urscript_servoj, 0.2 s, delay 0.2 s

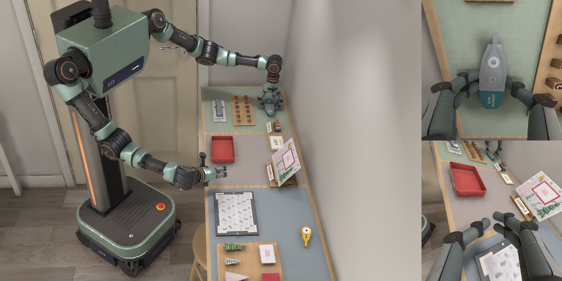R joints 29 -6 66 52 -87 -23, 584 12 868, 6 85 -53, 88 20 43, 4, tips 0 -11 145, 12 10 146, -12 10 146. L joints 27 42 56 36 -90 12, 494 589 804, 0 1 -100, -83 -55 -1, 43, tips 0 32 145, 12 -29 147, -12 -29 147. Torso joints 712. Base. Camera 1245 -1026 2111, -42 62 -66, 82 57 1
servoj([0.5030, -0.1057, 1.1499, 0.9108, -1.5142, -0.4012]) # right
rq_move(247) # right
set_thumb([0.000, -0.011, 0.145]) # right
set_index([0.012, 0.010, 0.146]) # right
set_middle([-0.012, 0.010, 0.146]) # right
servoj([0.4680, 0.7326, 0.9810, 0.6339, -1.5685, 0.2016]) # left
rq_move(168) # left
set_thumb([0.000, 0.032, 0.145]) # left
set_index([0.012, -0.029, 0.147]) # left
set_middle([-0.012, -0.029, 0.147]) # left
set_torso([0.712])
set_base([0.000, 0.000, 0.0000])

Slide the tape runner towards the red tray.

servoj([0.5025, -0.1056, 1.1508, 0.9108, -1.5145, -0.4010]) # right
servoj([0.4619, 0.7482, 1.0151, 0.6494, -1.5951, 0.2151]) # left
rq_move(205) # left
set_thumb([0.000, -0.006, 0.129]) # left
set_index([0.012, -0.001, 0.137]) # left
set_middle([-0.012, -0.001, 0.137]) # left
set_base([0.000, 0.000, 0.0001])
